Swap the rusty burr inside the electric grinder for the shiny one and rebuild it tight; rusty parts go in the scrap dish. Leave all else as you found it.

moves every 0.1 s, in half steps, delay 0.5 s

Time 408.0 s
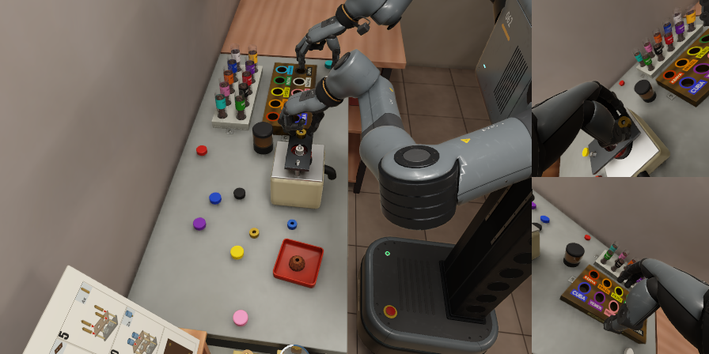C550 R535663487499600500402499519072t517502623i528591625m506591625r487540567e633588531 L517666424501600501597499476025t517474623i525432625m506433624r487460566e543602325

R499498498 Lt500501500i500501499m500504500
Lm500504500
Lm500505500
Lt501494499i500503500m500501499
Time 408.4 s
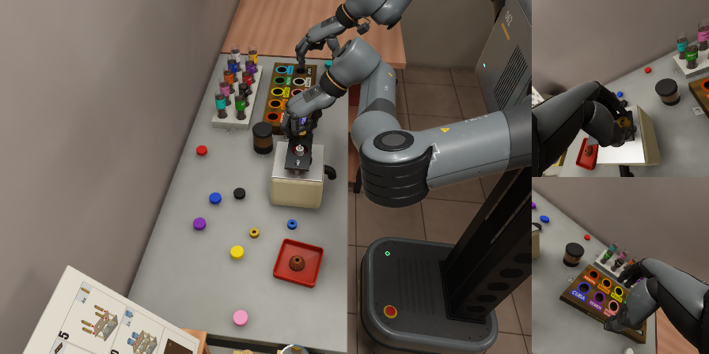C550 R535663487499600500402499519072t517502623i528591625m506591625r487540567e633588531 L517667424500600501598500520021t517473623i525436625m506435624r487460566e540607338

Lt501487497i500506499m500503498r500500498e504524499
L501500502502500499500t501485496i499507498m500504497r500500497e512556496
L501500502e519576495
R500500500 L501500502t502486496i499508497m500506497r500500497e524580502
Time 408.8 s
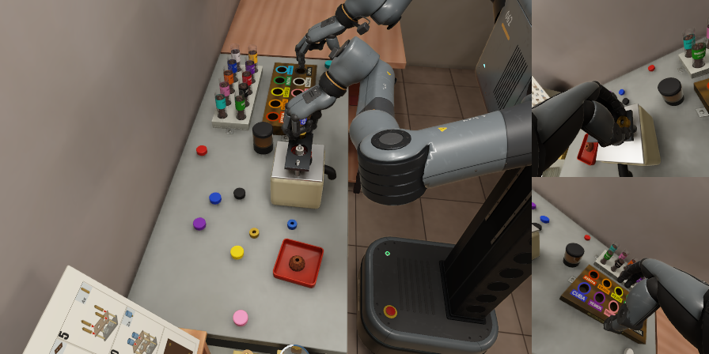C550 R535663487499600500402499519072t517502623i528591625m506591625r487540567e633588531 L517668424500600500597500524020t516475624i525437624m506439625r487460566e540608340

Lt503485496i499509497r500500497e531584507
L501498504t503484495m500507497e534580511
Lr500500497e537576515
Le536568517
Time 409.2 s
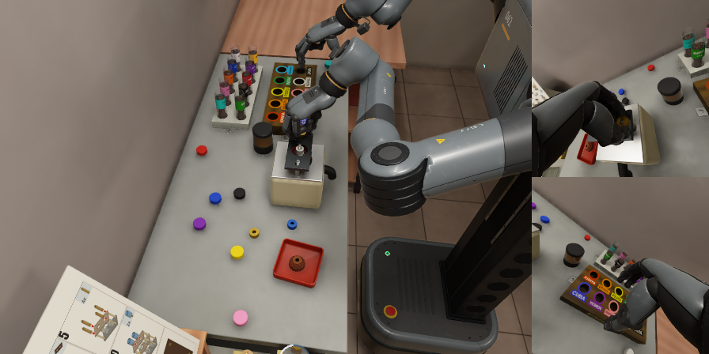C550 R535663487499600500402499519072t517502623i528591625m506591625r487540567e633588531 L517668424501600500597499524017t516472623i525438625m506439624r487460564e541613339

R501500502 Li499510497r500499497e525544513
hold
hold
L501498504501504502500t503484496r500499499
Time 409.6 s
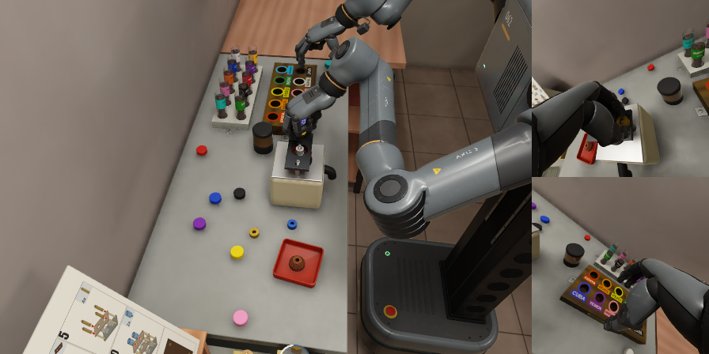C550 R535663487499600500402499519072t517502623i528591625m506591625r487540567e633588531 L517668424501600500597499524017t516471623i525438624m506439624r487460561e548631340

L501498504500522500500
L501498504500546500500
L501498504500574500500i499509497r500499499
L504500505502596499500
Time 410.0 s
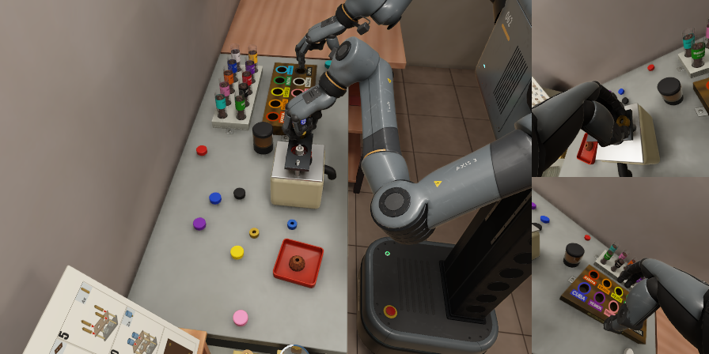C550 R535663487499600500402499519072t517502623i528591625m506591625r487540567e633588531 L517668424501600500597499524017t516471623i525438624m506439624r487459558e553640342

L504500505502602499500e505456415
L504500505502604499500
L504500505500604497500
L505500504502606499500
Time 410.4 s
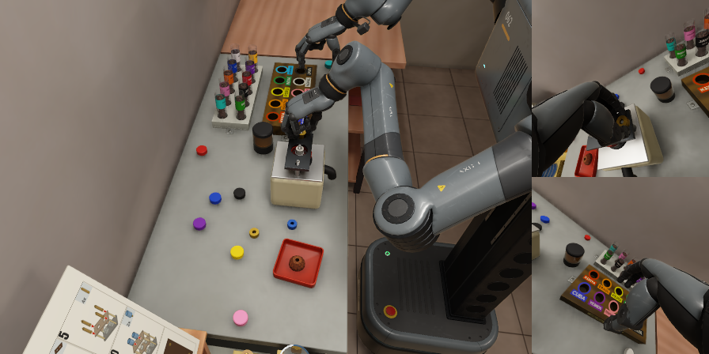C550 R535663487499600500402499519072t517502623i528591625m506591625r487540567e633588531 L517668424501600500600499501016t516472623i525438624m506439624r487458557e553639338

L505500504502604499500
L504500502502602499500
L504500502499598498500
L504500502499600498500
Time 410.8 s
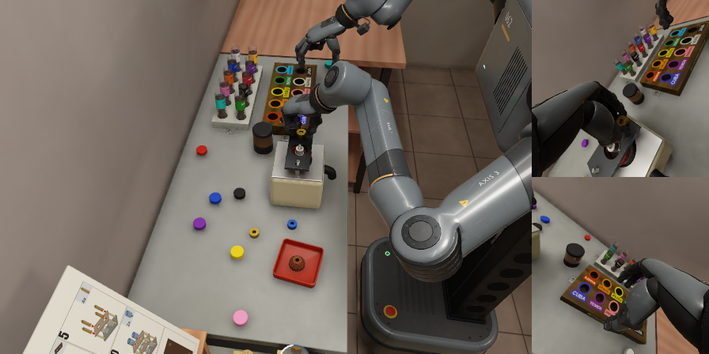C550 R535663487499600500402499519072t517502623i528591625m506591625r487540567e633588531 L517668424501600499573499431016t516472623i525438624m506439624r486457556e553630321

R500500500 L504500499500602497500
L504498499500606497500
L504498499499606498500
L504498499500606500500
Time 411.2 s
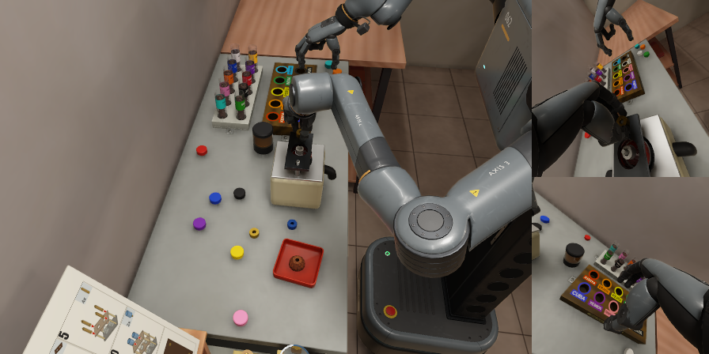C550 R535663487499600500402499519072t517502623i528591625m506591625r487540567e633588531 L517668424500600499505499400016t517472623i525439624m506439624r486457556e550619317

L503498498499608498500
L502498499497604500500t500485496i499507498m500504499
L502496499497588500500t500494498i500503499m500502499e493474579
L502496499497566500500t500501500i500500499m500499500e495462555
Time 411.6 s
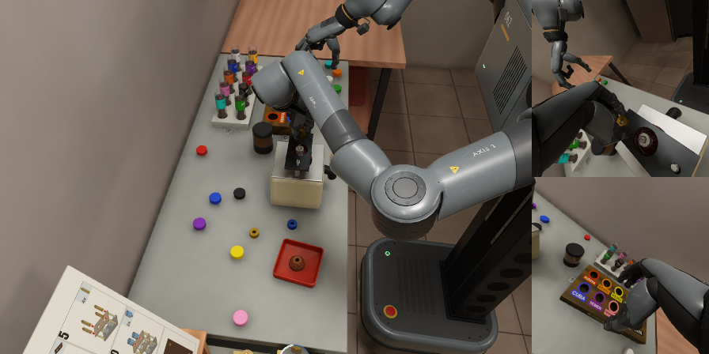C550 R535663487499600500402499519072t517502623i528591625m506591625r487540567e633588531 L517668424500600500435499424016t517472623i525439624m506440623r486457556e544617330

L502496499498538501500t500501500i500499500e495468532
L500494497t500502500i500498500m500498500e496476511
L500494497498486501500t500502500i500498500m500497500e496478488
L500496497498460501500m500498500
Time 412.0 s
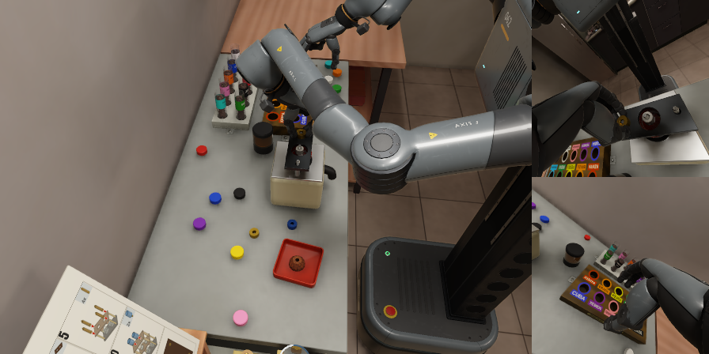C550 R535663487499600500402499519072t517502623i528591625m506591625r487540567e633588531 L518668424500600501400500491016t517472623i525438624m506440624r486457556e541615351

L500498497498434501500i500498500m500497500r500500501
L502498499500412500500t499499500i500498500m500497500r500501505
L502496499500400500500m500497501r500502506
L500496500500396500500m500498501r500502507
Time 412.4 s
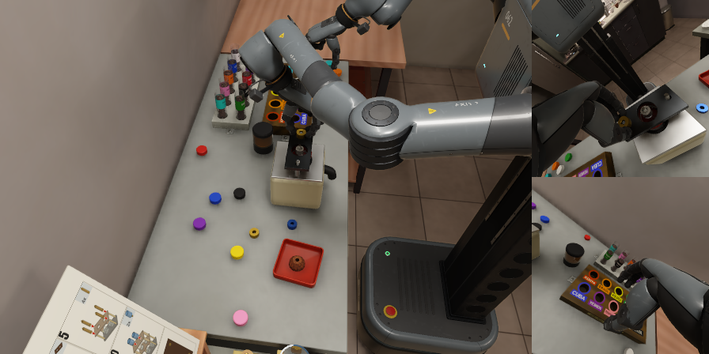C550 R535663487499600500402499519072t517502623i528591625m506591625r487540567e633588531 L518667424500600501401500513021t518475624i525436624m506438624r486457556e540609358

L500498500503396500500t500499500i500499501r500501505e522496402
L500500500501396502500m500499500r500500504
L500500500501402502500
L501502502501406502500
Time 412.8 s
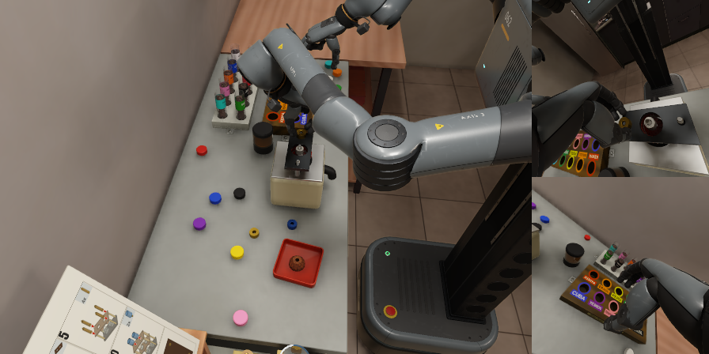C550 R535663487499600500402499519072t517502623i528591625m506591625r487540567e633588531 L518667424499600499408499460024t517475624i525434624m506435624r487458559e539609347

L500502503501410502500e518476455
L500500503501416502500
R501500502 L501498502501416502500
L501500502501410502500
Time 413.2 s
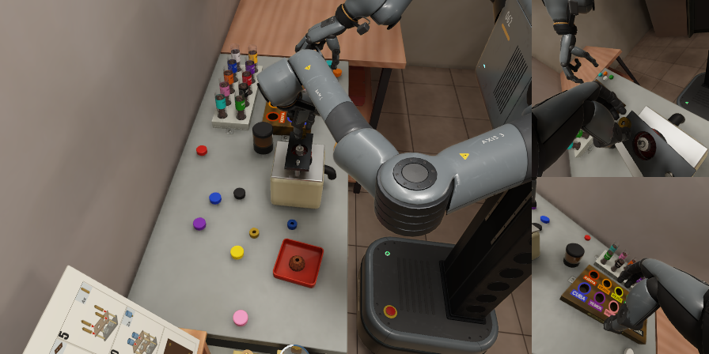C550 R535663487499600500402499519072t517502623i528591625m506591625r487540567e633588531 L517666424500600498462498407025t517474624i525433625m506433625r487460566e543608327

L498500501502404503500
L498500501501400504500e494546528
L497500500500398503500
L498500501500396503500
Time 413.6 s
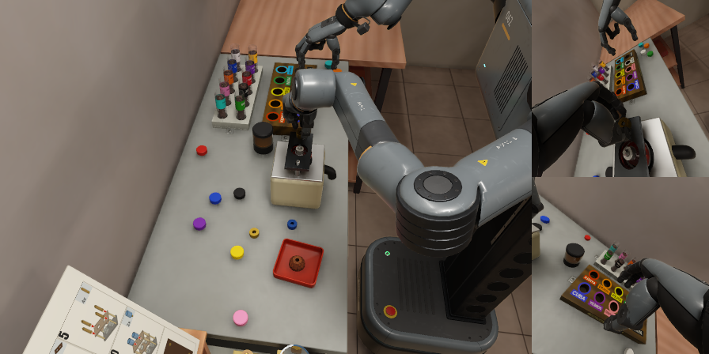C550 R535663487499600500402499519072t517502623i528591625m506591625r487540567e633588531 L517666424501600498526498404025t517474624i525433625m506433624r487459566e547604317

L498502501500398503500e480536582
L499502498498416501500
L499502498498438501500t500498500i500504500m500502500
R500500497 L500506497498460501500t500495500i499506500m500505500
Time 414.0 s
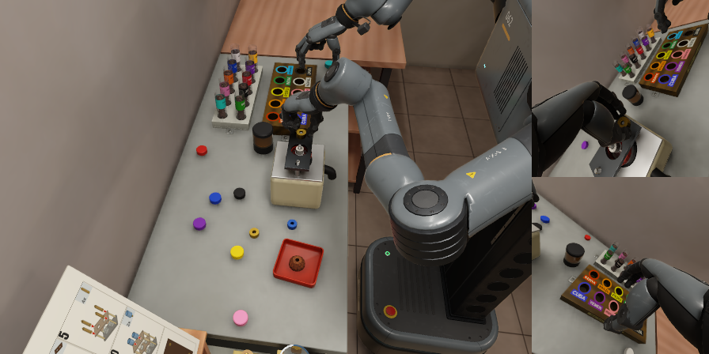C550 R535663487499600500402499519072t517502623i528591625m506591625r487540567e633588531 L518666424501600500583499445025t517474624i525433625m506433624r487459566e548613319

L500510497497478500500i499507499
R499500498 L499508498497490500500t500495500i499507499m500505500
Lt500497499i500503499m500501499
L502504499t501490497i500505498m500503498r500500499
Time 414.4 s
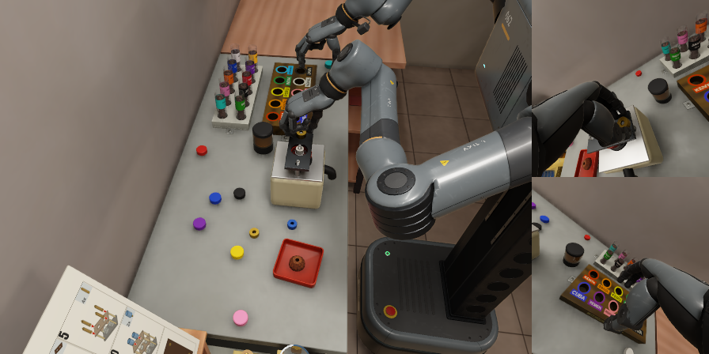C550 R535663488499600500402499519072t517502623i528591625m506591625r487540567e633588531 L517667424501600501600499509025t517474624i525433625m506433624r487459566e545620333

Lt502483495i499508497m500506497r500500497
L502502499500504500500t502481494i499510497m500508497
L500502500500528500500r500500497
L499502498499556498500r500500497e502474448
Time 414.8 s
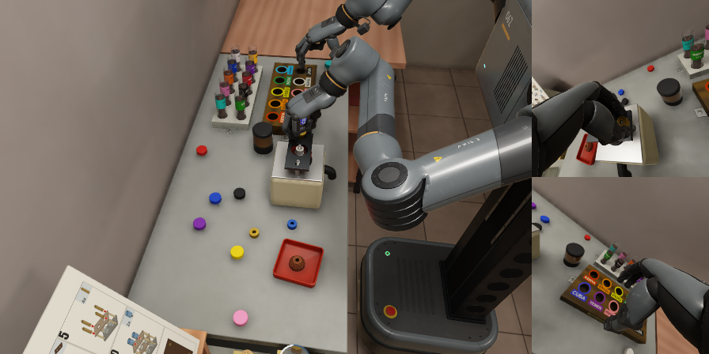C550 R535663487499600500402499519072t517502623i528591625m506591625r487540567e633588531 L517668424500600501597500524018t517472624i525438625m506437625r487459566e544623339

L502504499499582498500
L500504500500602497500r500500497
R500500500 L500504500500610497500e520454421
L502504499502610499500r500499497
L500504500502604499500
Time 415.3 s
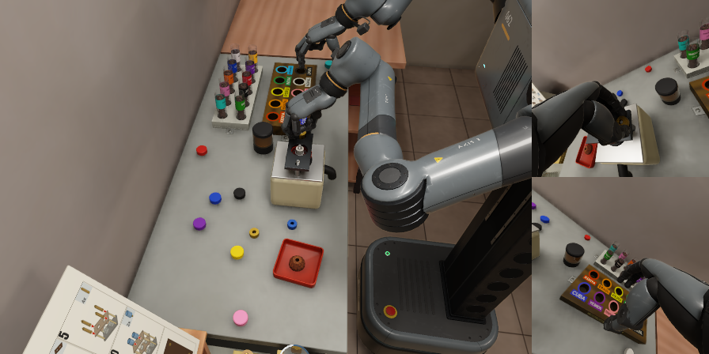C550 R535663487499600500402499519072t517502623i528591625m506591625r487540567e633588531 L517668424500600500599500516016t517470623i525438625m506437624r487459563e545623337

L500506500500594497500e498436484
L500504500499588498500r500499498
L500504500500584500500
L500504500502580499500
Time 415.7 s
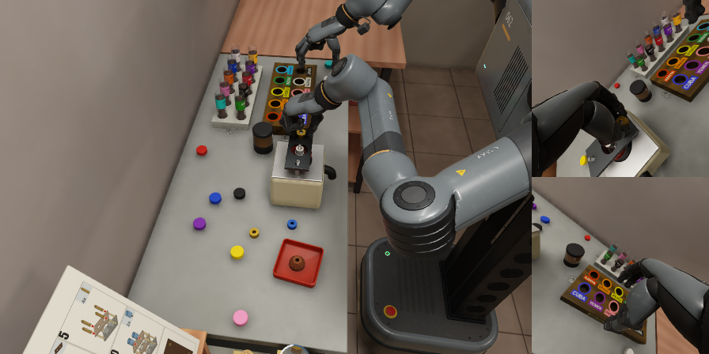C550 R535663487499600500402499519072t517502623i528591625m506591625r487540567e633588531 L517668424501600499586499449016t517470623i525439625m506437624r487459560e547615321

L498504501500584497500
L500504500500590497500e481534548
L501504502500594497500
L501502502500604497500
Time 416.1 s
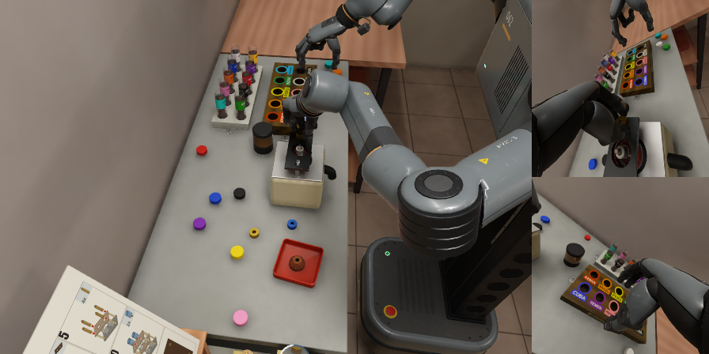C550 R535663487499600500402499519072t517502623i528591625m506591625r487540567e633588531 L518668424500600498531498405016t517471623i525439625m506437624r487458558e547602317

L501502502500606497500
L501502502499592498500e482508588
L502500503500570500500
L502500503500540500500
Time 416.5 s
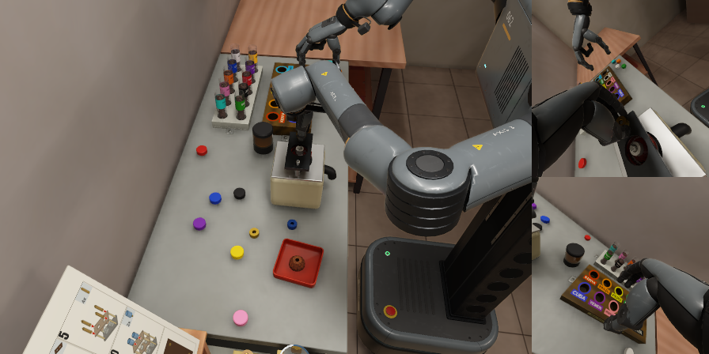C550 R535663487499600500402499519072t517502623i528591625m506591625r487540567e633588531 L518668424499600499470499405016t518471623i525439625m506438624r486458556e544602324

Lt499482494m500506498
hold
hold
Lt500488497i500505499m500504499
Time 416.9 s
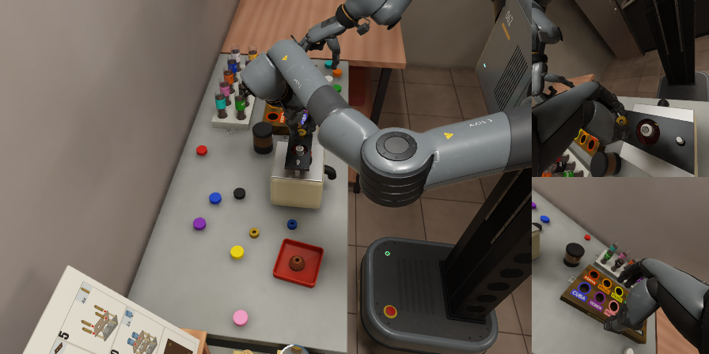C550 R535664487499600500402499519072t517502623i528591625m506591625r487540567e633588531 L518668424500600500415499448016t518471623i525439625m506438624r486458556e540607341

Lt500497500i500501500m500501500
Lt501501500i500499500m500499500
Lt500501500i500499500m500499500
Lt500501500i500498500m500498500
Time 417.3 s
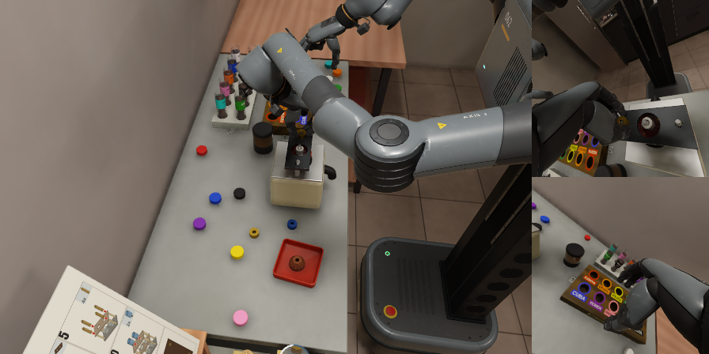C550 R535663487499600500402499519072t517502623i528591625m506591625r487540567e633588531 L518668424499600500407499463016t518471623i525439625m506438624r486458556e539607345

Lt500501500i500497500m500497500
Lt500502500i500497500m500497500
L500500500i500497500
Lt500502499
Lt500501500i500498500
